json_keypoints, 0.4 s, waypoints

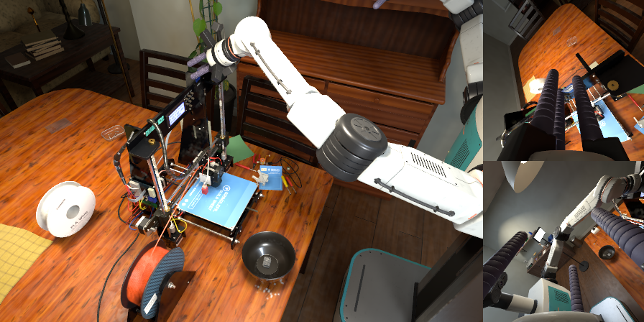R 492 -142 749, 19 98 -7, 98 -19 2, 116. L 917 88 509, 81 -5 -58, -31 -88 -36, 28. Camera 406 848 1003, 30 -65 -70, -91 -42 0
{"right": {"points": [469.7, -259.7, 757.2, 425.6, -129.4, 747.8, 559.1, -155.0, 749.9]}, "left": {"points": [819.2, 94.3, 579.1, 909.3, 67.1, 500.8, 924.3, 109.7, 518.2]}}

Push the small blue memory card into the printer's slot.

{"right": {"points": [469.7, -259.7, 757.3, 425.6, -129.4, 747.7, 559.2, -155.0, 750.0]}, "left": {"points": [821.2, 94.3, 577.8, 912.9, 71.6, 501.4, 924.7, 105.2, 515.1]}}
